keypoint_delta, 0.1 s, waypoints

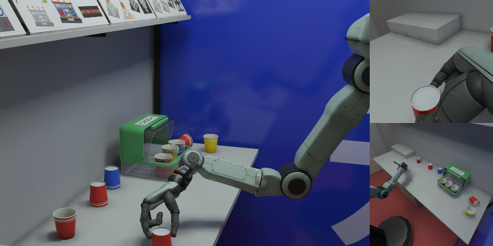R -67 670 1255, 12 71 -69, -98 0 -17, 32, tips 19 20 149, 20 89 150, 8 52 86, -13 49 76. Base. Camera 742, 0 26 97, 100 -1 0

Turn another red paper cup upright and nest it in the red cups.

R501473497483514513513514519t500505499i500495499m500500495r500501495
